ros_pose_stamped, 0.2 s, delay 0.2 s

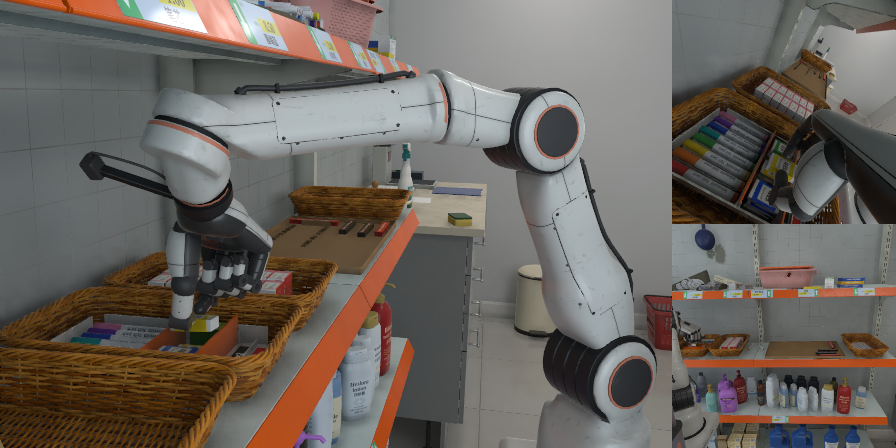R 583 177 63, 14 0 -99, 4 -100 0, 11, tips 25 43 155, 25 87 157, 9 64 89, -15 61 80, -31 60 72. Base. Camera 224 937 357, 22 -96 -19, -97 -23 1
pose: {position: {x: 0.5829, y: 0.1771, z: 0.0632}, orientation: {x: 0.997, y: 0.022, z: 0.069, w: 0.000}}
gripper: {position: 0.0112}
thumb: {thumb_x: 0.0247, thumb_y: 0.0428, thumb_z: 0.1546}
index: {index_x: 0.0249, index_y: 0.0870, index_z: 0.1567}
middle: {middle_x: 0.0094, middle_y: 0.0635, middle_z: 0.0890}
ring: {ring_x: -0.0147, ring_y: 0.0606, ring_z: 0.0796}
little: {little_x: -0.0313, little_y: 0.0598, little_z: 0.0725}
base: {forward: 0.0000, left: 0.0000, turn_left: 0.000}

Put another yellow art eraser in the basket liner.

pose: {position: {x: 0.5826, y: 0.1748, z: 0.0624}, orientation: {x: 0.997, y: 0.023, z: 0.070, w: -0.001}}
gripper: {position: 0.0000}
thumb: {thumb_x: 0.0255, thumb_y: 0.0498, thumb_z: 0.1519}
index: {index_x: 0.0261, index_y: 0.0806, index_z: 0.1540}
middle: {middle_x: 0.0094, middle_y: 0.0636, middle_z: 0.0889}
ring: {ring_x: -0.0149, ring_y: 0.0604, ring_z: 0.0794}
little: {little_x: -0.0305, little_y: 0.0594, little_z: 0.0731}
base: {forward: 0.0000, left: -0.0002, turn_left: 0.000}
